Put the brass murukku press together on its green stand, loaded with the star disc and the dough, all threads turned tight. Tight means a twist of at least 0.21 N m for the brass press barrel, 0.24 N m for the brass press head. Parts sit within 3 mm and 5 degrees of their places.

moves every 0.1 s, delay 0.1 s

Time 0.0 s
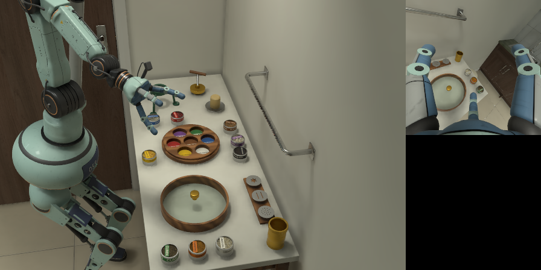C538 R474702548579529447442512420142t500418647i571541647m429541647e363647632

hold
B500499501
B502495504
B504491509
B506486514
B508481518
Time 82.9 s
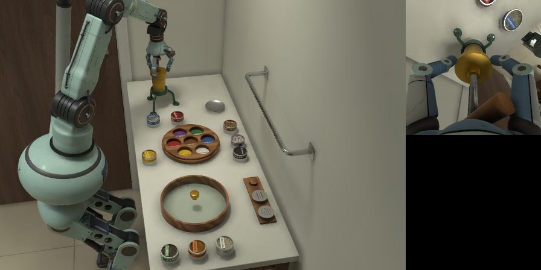C538 R455757702500600500406500467069t500458647i537521647m463521647e418656633

R500500500500515500500t500530489i463479482m536479483
R500500500500528500500t500530489i463479482m536479483
R500500500500540500500t500531488i461477480m538479481
R499500500500547500500
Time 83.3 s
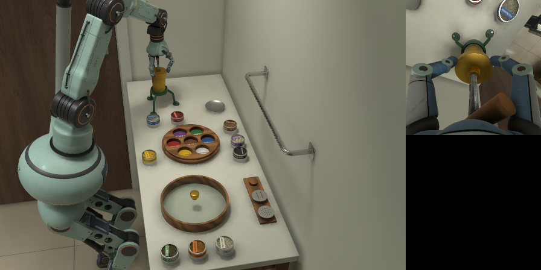C538 R455758702500600500400500496066t500459646i536521646m464520646e418656633

R499500500500552500500i460477480m538478481
R499500500500553500500
R499500500500552500500
R499500500500551500500
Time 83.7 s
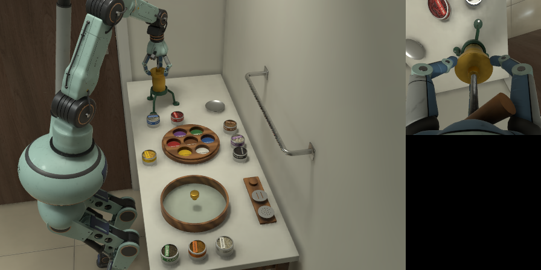C538 R455758702500600500426500567066t500459646i536521646m464520646e418656633

R499500500500551500500
R499500500500552500500
R499500501500552500500
R499500501500552500500
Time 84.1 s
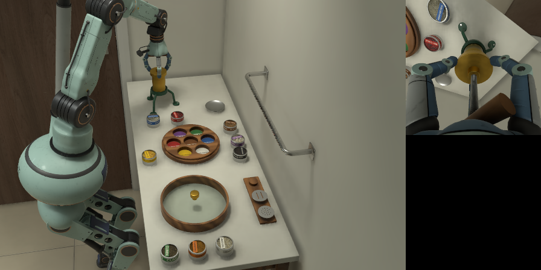C538 R455758702500600500493500600066t500459646i536521646m464520646e418656633

R499500501500552500500
R500500501500552500500i461477480m539480480
R500500501500551500500
R500500501500552500500
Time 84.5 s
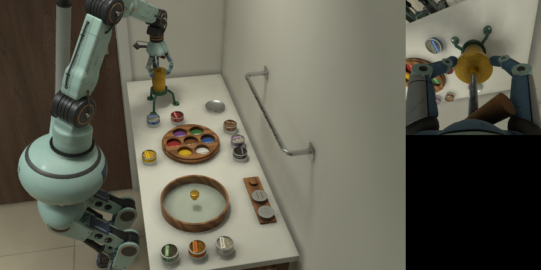C538 R455758702500600500566500575066t500459646i536521646m464520646e418656633

R500500501500551500500
R500500501500552500500
R500500501500552500500
R500500501500552500500
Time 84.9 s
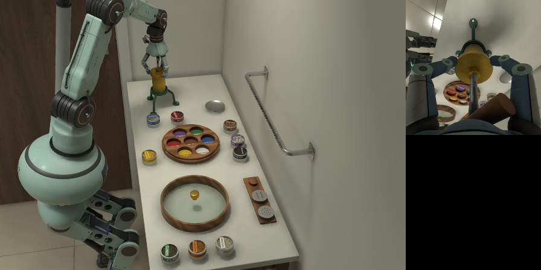C538 R454758702500600500600500508066t500459646i536521646m465521646e418656633

R500500501500551500500
R501500501500551500500
R501500501500548500500
R501500500500543500500
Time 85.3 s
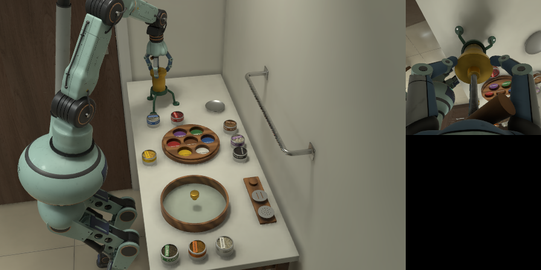C538 R454758702500600500578500437066t500459646i536521646m465521646e418656633

R501500500500538500500
R501500500500533500500
R501500500500527500500i459480480m536475481
R501499500500521500500i457484480m534472481
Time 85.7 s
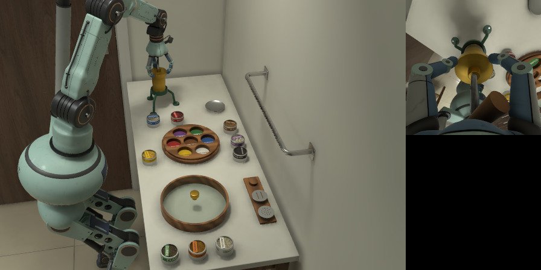C538 R454758702500600500535500406066t500460646i539516646m468525646e418656633

R501500500500515500500
R501500500500511500500i456486480m533470481
R500499500500507500500
Ri455489481m532468481
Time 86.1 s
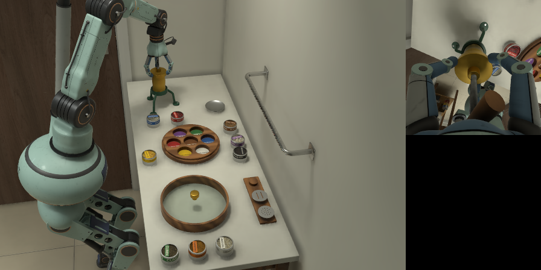C538 R454758702500600501517501401066t500460646i539515646m468526646e418656633

R500500500i454490481m531467481
Ri454491480m531466481
hold
Ri453492480m530465481
Rm530464480
Ri453493480m530463480
hold
R500500500499504500500i453494480m530463480
hold
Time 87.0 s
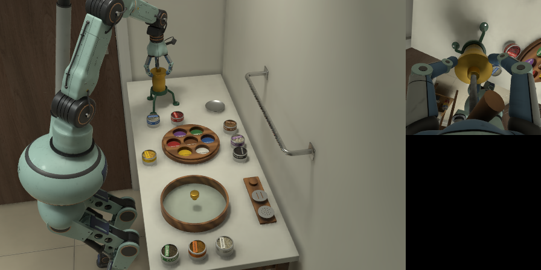C538 R455758702500600501518501402066t500460646i538516646m467525646e418656633

Ri452495480m529462480
Rt500516496i473492492m521482492
R499500500499503500500t500499500i500499500m501500500
R499500500499502500500t500498500i502501500m498501500
R500501500499501500500t500497500i503503500m496501500
R500499500t500491500i507508500m490502500
R500496500t500483500i512513500m483505500
R500491500t500487501i509510501m482505500
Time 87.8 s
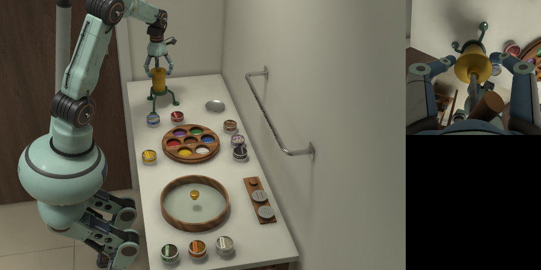C538 R455758702500600500518500402082t500451646i545521646m460528646e418656633

R500485500t500494500i504506500m485503499
R500474500m496499500
R500461500t500501500m503498500
R500453500500500500500
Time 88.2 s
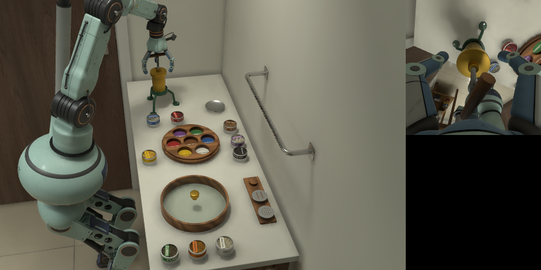C538 R454751702500600500517500402104t500442646i551529647m445531646e417655631

R500451500501500499500
R498456497505500497500
R495466492510500493500m501499500
R489475484514500491500
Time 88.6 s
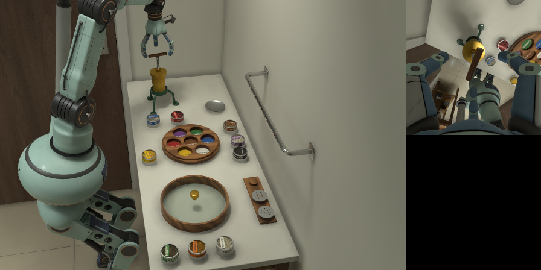C538 R454731702502600503517503402101t500442646i551529646m449530646e413651624

R483485475515500490500
R482493473512500491500
R484497478509500494500
R491500487506500496500
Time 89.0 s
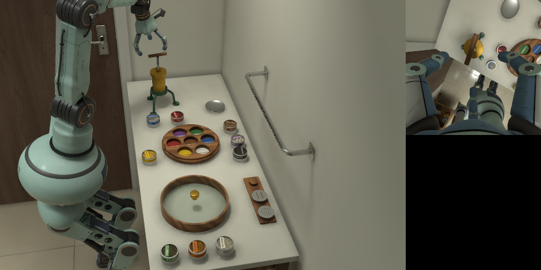C538 R448723692517595525519522404100t500442646i551529646m449529646e399646598

R497501495
hold
R500500500
hold
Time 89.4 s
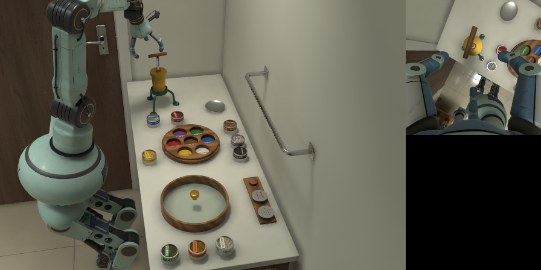C538 R446723690520594529520525405100t500442646i551529646m449529646e398646595

hold
hold
hold
hold
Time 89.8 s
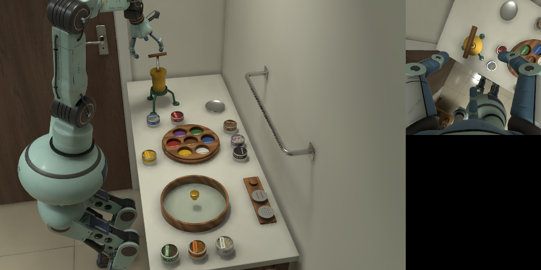C538 R446723690519594528520525405100t500442646i551529646m449529646e398646595

hold
hold
hold
hold
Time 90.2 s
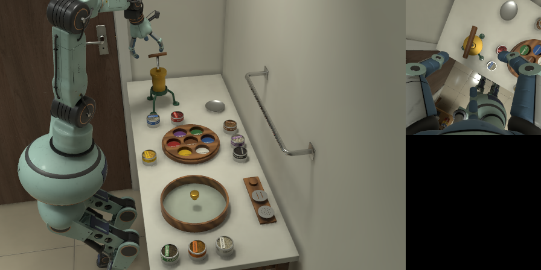C538 R446723690519594528520525405100t500442646i551529646m449529646e398646595

done
